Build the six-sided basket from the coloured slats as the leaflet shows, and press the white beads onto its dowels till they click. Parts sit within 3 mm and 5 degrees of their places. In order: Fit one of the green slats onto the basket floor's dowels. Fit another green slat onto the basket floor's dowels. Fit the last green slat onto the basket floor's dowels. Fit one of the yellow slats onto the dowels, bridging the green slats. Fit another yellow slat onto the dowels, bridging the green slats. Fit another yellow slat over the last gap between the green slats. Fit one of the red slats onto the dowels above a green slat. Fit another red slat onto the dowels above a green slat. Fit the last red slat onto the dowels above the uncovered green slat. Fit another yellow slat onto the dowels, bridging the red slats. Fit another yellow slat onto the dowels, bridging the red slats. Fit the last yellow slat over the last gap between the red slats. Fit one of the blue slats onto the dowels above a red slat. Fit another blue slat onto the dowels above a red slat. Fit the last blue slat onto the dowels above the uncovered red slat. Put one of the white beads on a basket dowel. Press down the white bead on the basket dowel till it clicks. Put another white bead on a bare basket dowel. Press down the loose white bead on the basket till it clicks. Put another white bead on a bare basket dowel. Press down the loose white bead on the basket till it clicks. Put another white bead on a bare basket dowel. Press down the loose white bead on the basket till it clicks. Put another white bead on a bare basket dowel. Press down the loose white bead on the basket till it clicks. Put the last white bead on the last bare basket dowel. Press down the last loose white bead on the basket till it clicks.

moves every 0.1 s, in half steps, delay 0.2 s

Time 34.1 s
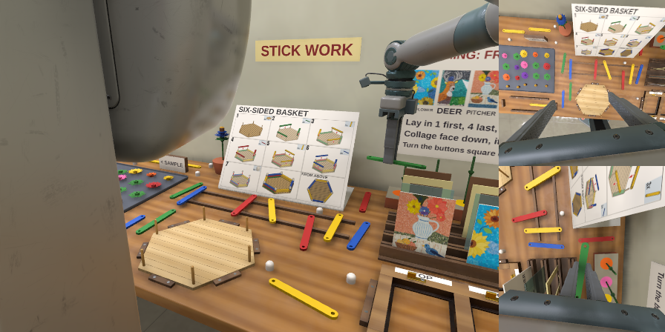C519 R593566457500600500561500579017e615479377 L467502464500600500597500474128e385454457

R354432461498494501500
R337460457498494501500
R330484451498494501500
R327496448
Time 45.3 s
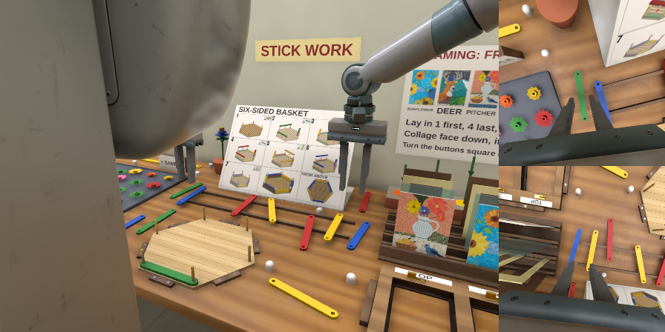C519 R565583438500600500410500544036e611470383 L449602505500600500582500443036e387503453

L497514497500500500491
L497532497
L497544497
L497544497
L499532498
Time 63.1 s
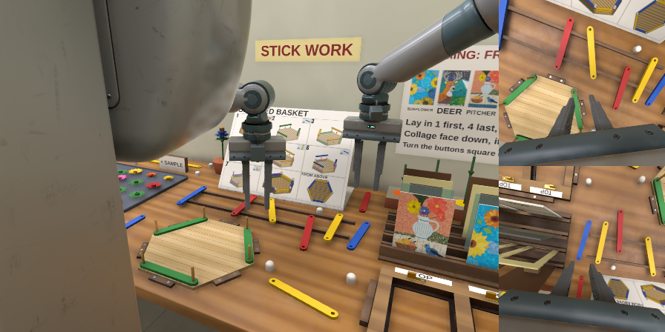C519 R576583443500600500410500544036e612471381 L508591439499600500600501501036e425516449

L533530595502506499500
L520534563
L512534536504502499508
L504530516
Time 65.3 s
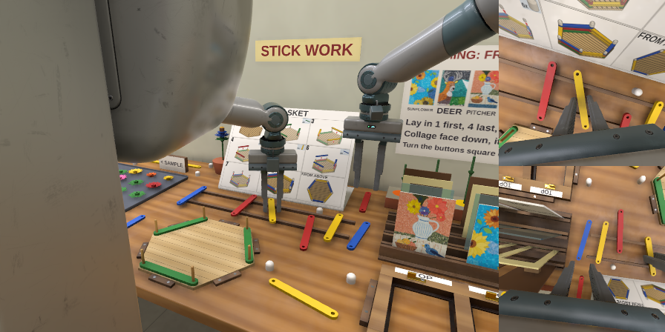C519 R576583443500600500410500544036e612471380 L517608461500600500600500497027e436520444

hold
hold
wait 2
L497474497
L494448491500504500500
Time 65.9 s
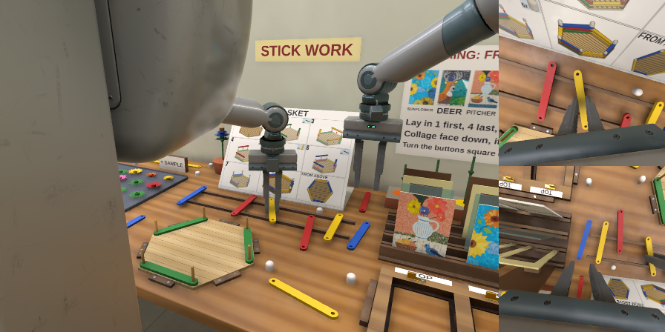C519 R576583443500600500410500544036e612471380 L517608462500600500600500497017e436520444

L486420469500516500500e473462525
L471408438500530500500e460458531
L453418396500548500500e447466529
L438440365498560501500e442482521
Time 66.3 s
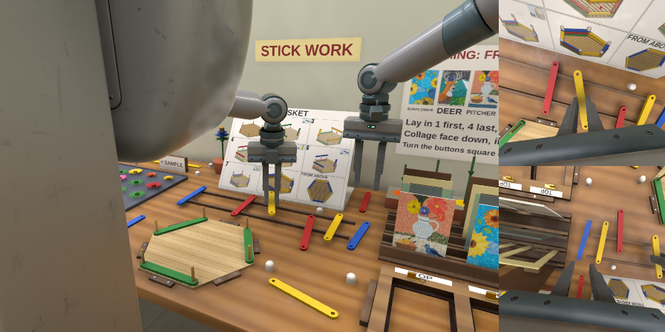C519 R576583443500600500410500544036e612471380 L516598458500600501599500490017e432515448

L430466343498568501500e447496512
L425484332499570503500e458506503
L424494328499572503500e470512499
L422500329497572503500e483514496
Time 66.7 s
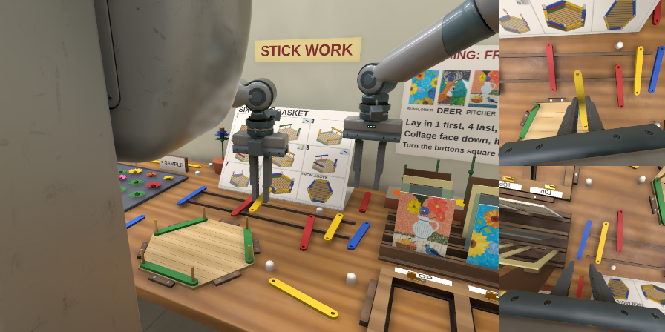C519 R576583443500600500410500544036e612471380 L504591432501600501588500452017e422513451

L426504334496570501500e493518494
Re496496506 L430506343496564501500e505522490
L438512363498550501500e511528485
L450518389498536501500
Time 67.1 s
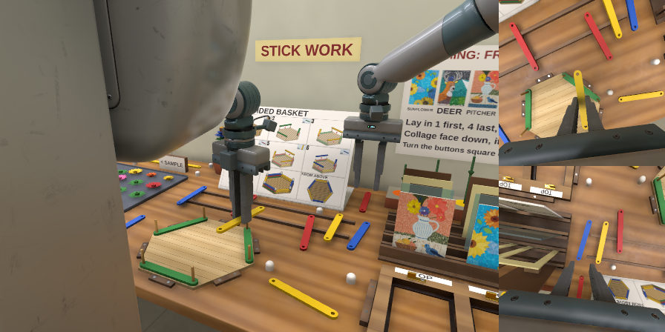C519 R576583443500600500410500544036e612471381 L494591409501600501567500426017e420516450

L465524421498520501500
L478528450
L488526475
L493520488500502500500
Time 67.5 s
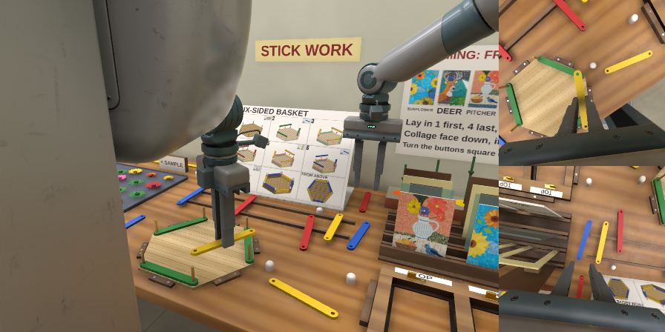C519 R576583443500600500410500544036e612470381 L487595394500600500554500416017e422521447

L497512497
L497504499
hold
hold
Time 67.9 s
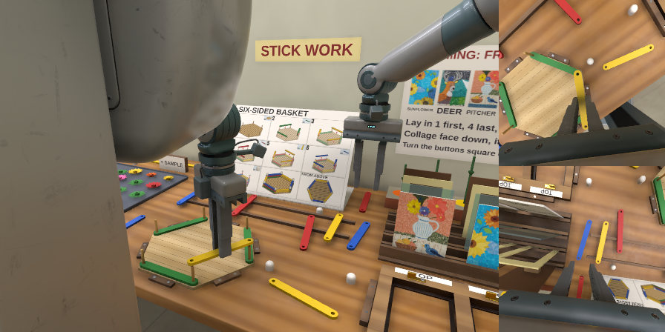C519 R576583443500600500410500544036e612470381 L487597393500600500554500416017e422523446

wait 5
L497500499
L497504499
L497506499
L499506498
L499508498
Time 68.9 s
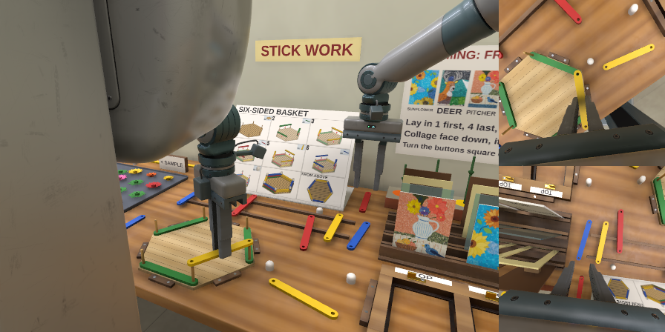C519 R576583443500600500410500544036e612470381 L487598393500600500554500416017e421523446

L499510498
L497512499
L497514499
L497514499
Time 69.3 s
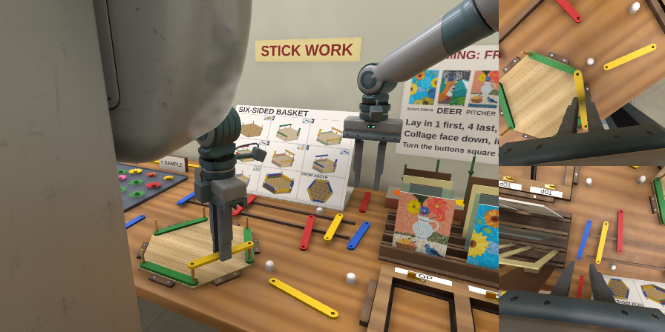C519 R576583443500600500410500544036e612470381 L487600393500600500554500416017e421524445

L497514499
L497514499
L497514499
L497514499
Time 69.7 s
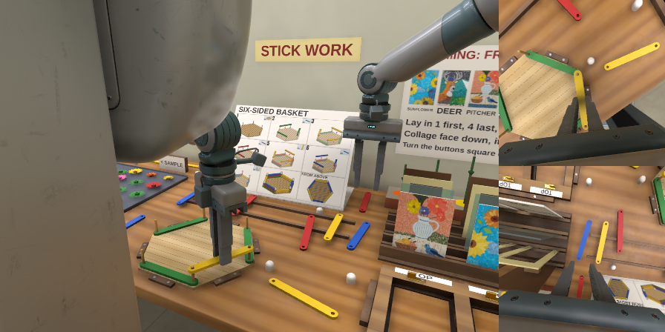C519 R576583443500600500410500544036e612470381 L487602393500600500554500416017e421525445

L497514499
L497514499
L499514498
L499514498
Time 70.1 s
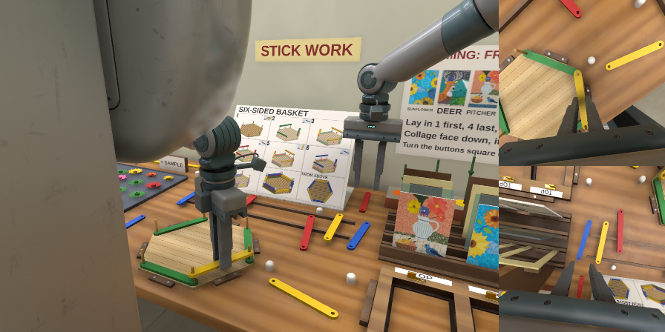C519 R576583443500600500410500544036e612470381 L487605393500600500554500416017e420527444

L499514498
L497512499
hold
hold
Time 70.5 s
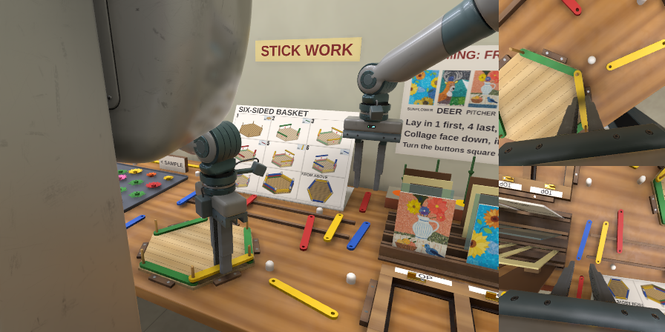C519 R576583443500600500410500544036e612470381 L487607393500600500554500416017e420528443

hold
hold
hold
L497500499500500500511
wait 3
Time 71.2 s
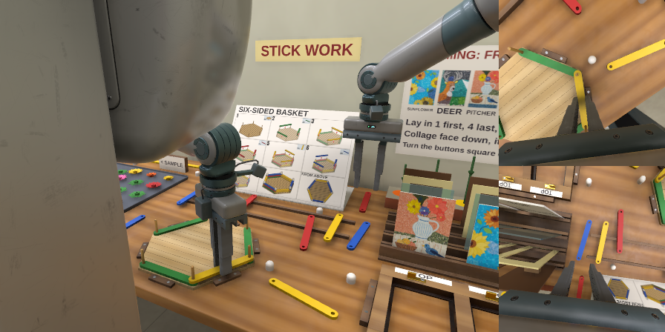C519 R576583443500600500410500544036e612470381 L487608393500600500554500416028e420528443

L499488498
L499470498
L502446499500500500508e513468516
L505426496500504500500
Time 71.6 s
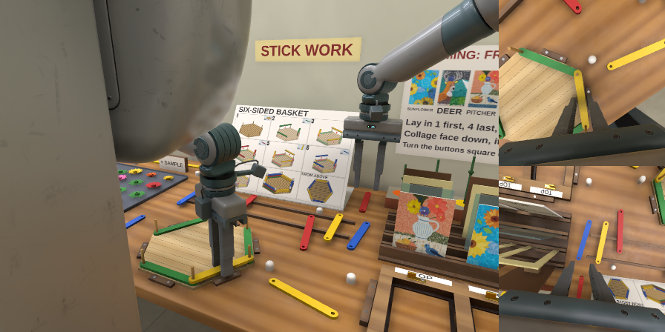C519 R576583443500600500410500544036e612470381 L487606393500600500554500416028e420528443

L522420489500518500500
L545430478500542500500
L572450463500568500500
L594468454500590500500
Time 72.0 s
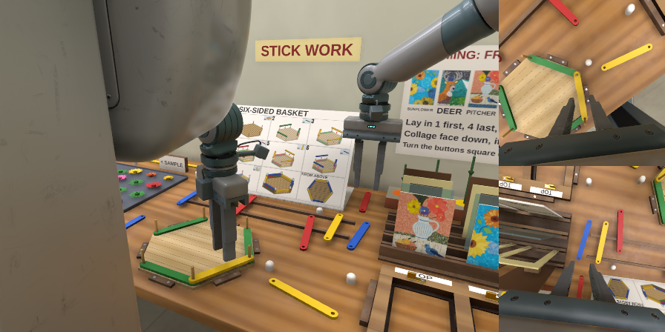C519 R576583443500600500410500544036e612470381 L490595392500600500546500411036e426521446

L606484447500604500500
L612494445500610500500
L608502447500608500500
L601508452500602500500e616458456
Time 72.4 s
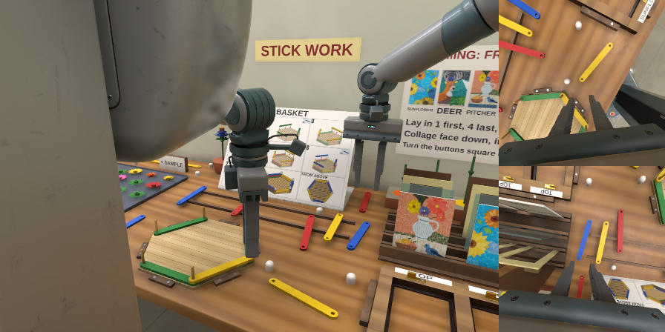C519 R576583443500600500410500544036e612470381 L509591383499600500487500401036e447513443

L586518457499588498492e596470456
L570528466499570498500
L551534476501548497500
L530534484501528497500
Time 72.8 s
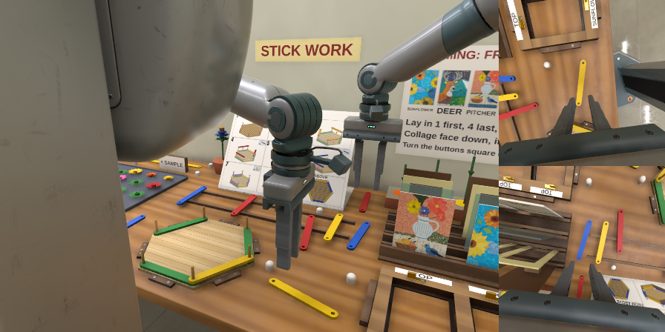C519 R576583443500600500410500544036e612470381 L523595377499600500442499418028e464508436

L515528490499514498508
L505522496
L501514497
hold
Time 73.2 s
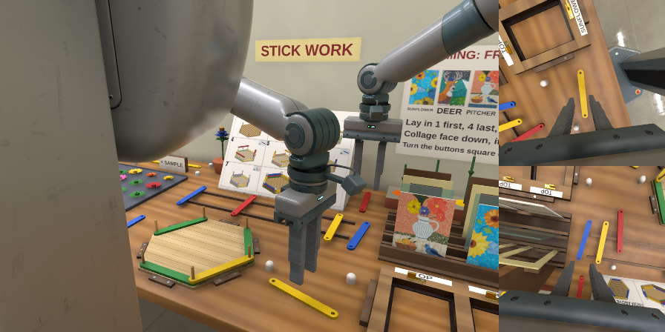C519 R576583443500600500410500544036e612470381 L526599375500600500435500424036e468510432

hold
hold
hold
hold
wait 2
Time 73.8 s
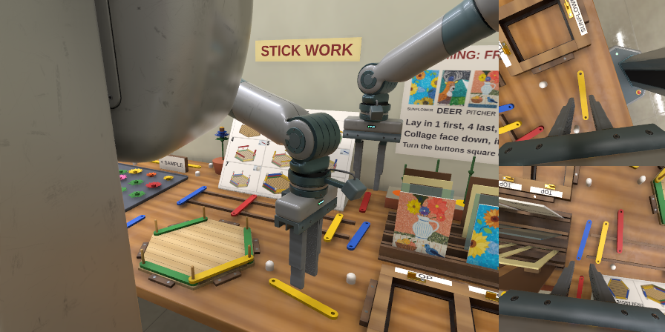C519 R576583443500600500410500544036e612470381 L526600375500600500435500424036e468510432

L495504498502502499491e495512498
L495512498502504499500e490526495
L492528497500506500500e481544490
L492540497500506500500e482548488
L494548496
L495546498
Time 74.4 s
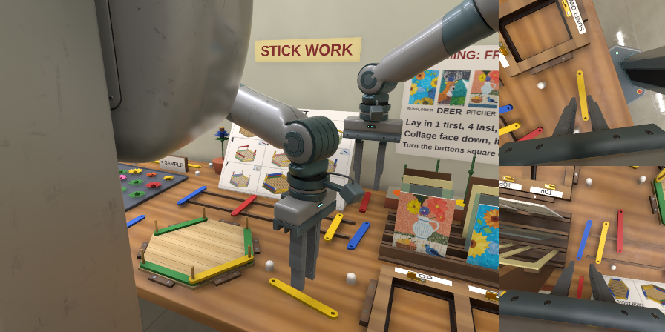C519 R576583443500600500410500544036e612470381 L525603375500600500434500425027e466516431

L497534499
hold
L497508499
hold
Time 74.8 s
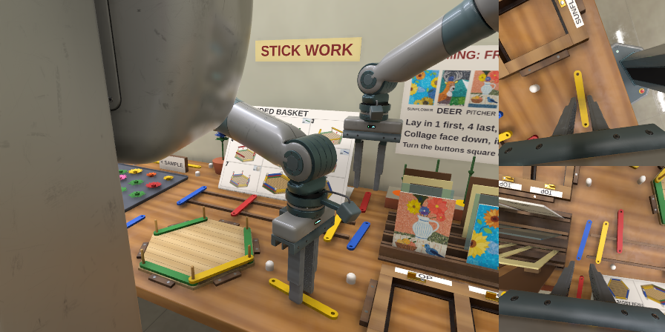C519 R576583443500600500410500544036e612470381 L525610374500600500433500426027e465520429

hold
L499498498500500500473
hold
hold
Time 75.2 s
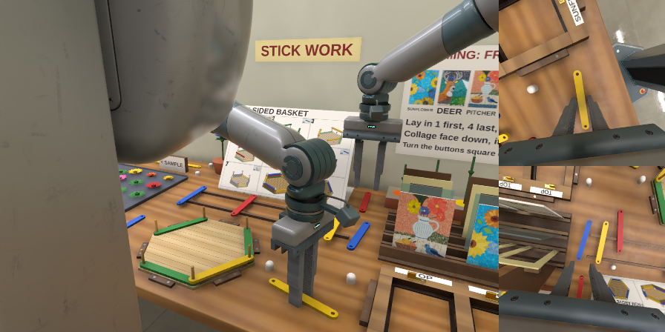C519 R576583443500600500410500544036e612470381 L525611374500600500433500426027e465520429

L497498499
hold
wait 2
L498476501
L497452503
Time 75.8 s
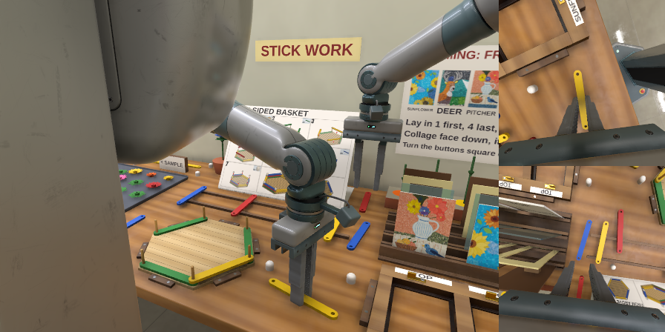C519 R576583443500600500410500544036e612470381 L525611374500600500433500426017e465520429

L489420515500498500500
L475404536500494500500
L455408571500490500500
L435426603500486500500
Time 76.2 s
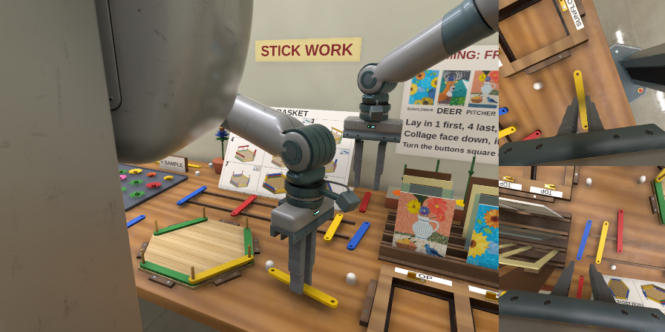C519 R576583443500600500410500544036e612470381 L523599378500600500434500425017e464515433

L421452626500484500500
L412474638500484500500e373454576
L410488643500484500500
L410494647501484502500
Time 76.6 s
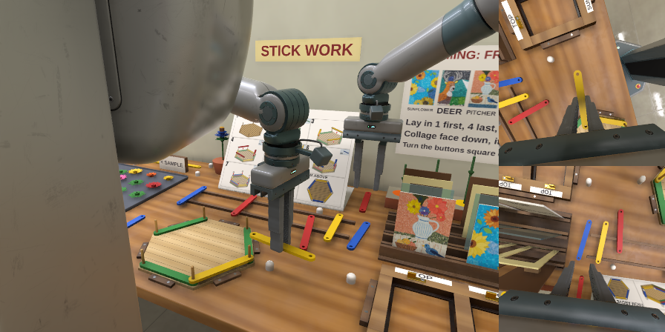C519 R575583443500600500410500544036e612470381 L511591398500600500441500420017e447507446

L410498647501482502500
L412498647501482502500
L415502639502484499500
L419506628502486499500
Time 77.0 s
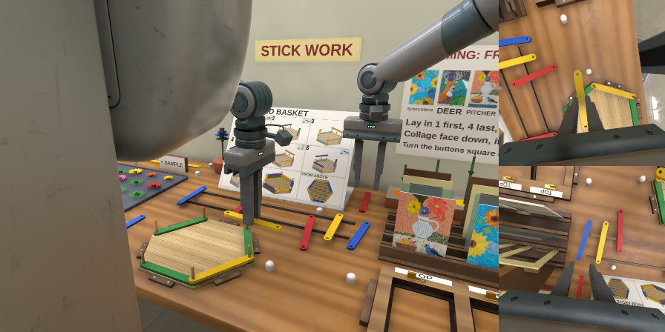C519 R576583443500600500410500544036e612470381 L497591422500600500449500414017e425501455

L432512606502490499500
L446518586
L463524558500496500500
L476526533e480504499
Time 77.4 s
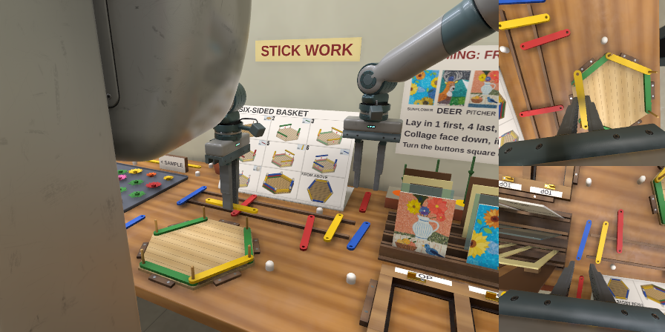C519 R575583443500600500410500544036e612470381 L487592438500600500453500412017e409498457

L488524513
L493518505
hold
hold
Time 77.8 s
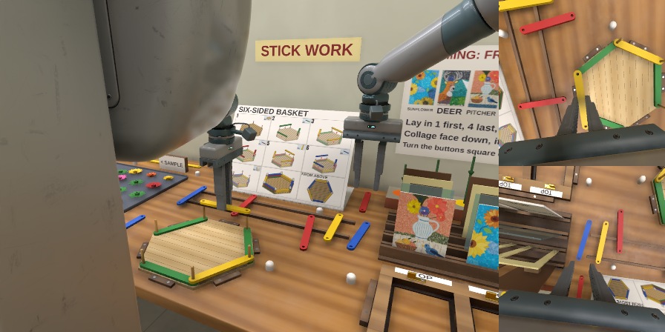C519 R576583443500600500410500544036e612470381 L485597442500600500454500411017e406499457

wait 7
L499500498
L499502498
L499506498
L497506499
L497508499
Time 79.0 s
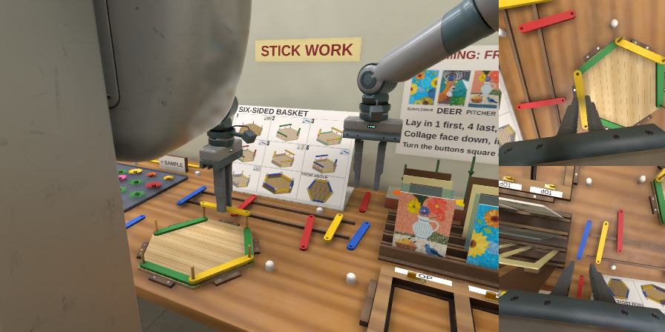C519 R576583443500600500410500544036e612470381 L485598442500600500454500411017e407500456

L497510499
L497512499
L499514498
L499514498
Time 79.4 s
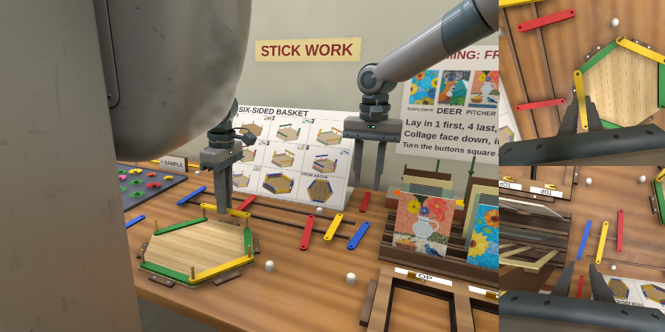C519 R576583443500600500410500544036e612470381 L485599442500600500454500411017e407501456

L499514498
L497514499
L497514499
L497514499
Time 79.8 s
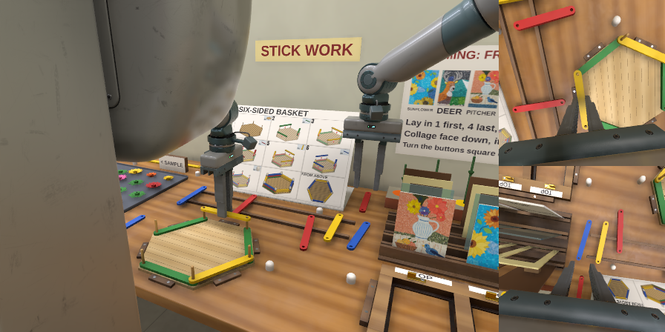C519 R576583443500600500410500544036e612470381 L485602442500600500454500411017e407503456

L497514499
L497514499
L497514499
L497512499
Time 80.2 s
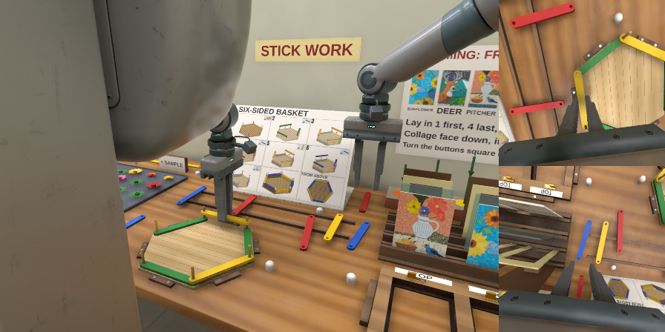C519 R576583443500600500410500544036e612470381 L485604442500600500454500411017e407504455

L499512496
L499510496
hold
L497502499
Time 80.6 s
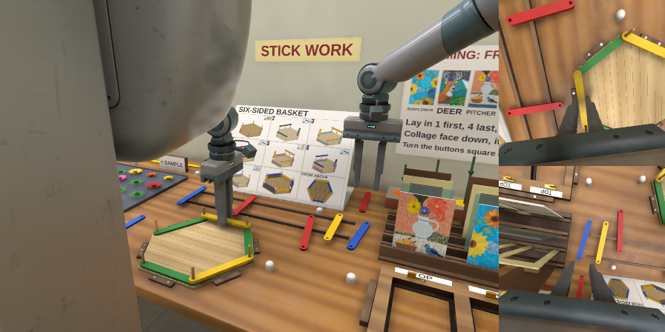C519 R576583443500600500410500544036e612470381 L485607442500600500454500411017e408506455

hold
hold
hold
L497498499500500500511
hold
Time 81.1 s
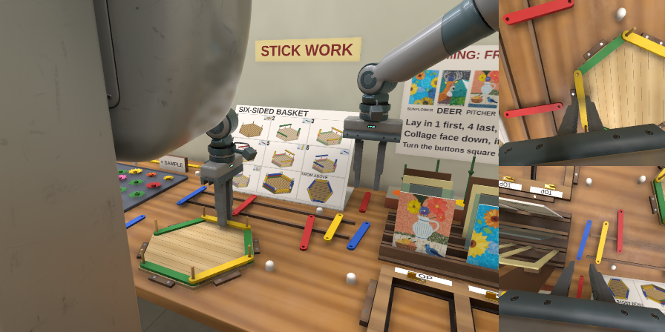C519 R576583443500600500410500544036e612470381 L485607442500600500454500411017e408506454

L499496498
L499478498
L497456499502500499508
L489432500
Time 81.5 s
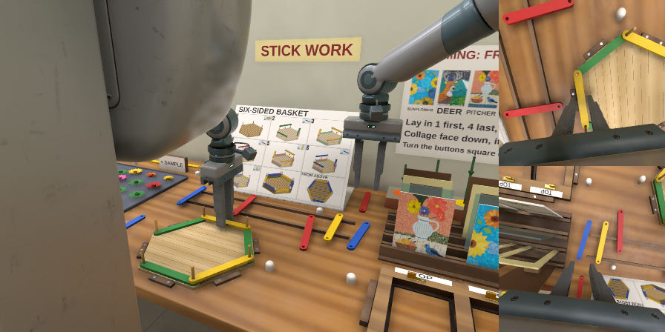C519 R576583443500600500410500544036e612470381 L485607442500600500454500411028e408506455

L477418501500500500500
L441424504e441446513
L402440507e403448506
L361464507e367458494
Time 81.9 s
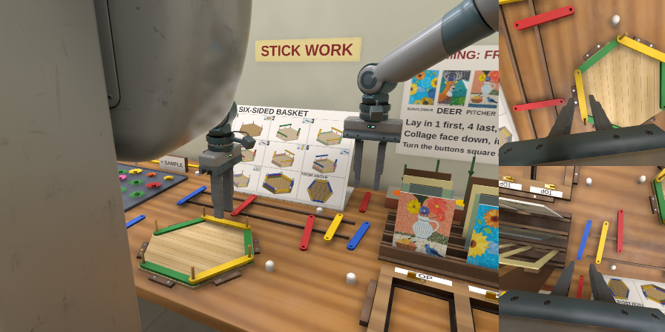C519 R576583443500600500410500544036e612470381 L483597443500600501454501411036e403499457

L338480508e346464481
L328490510
L325496509500502500500
L326498511
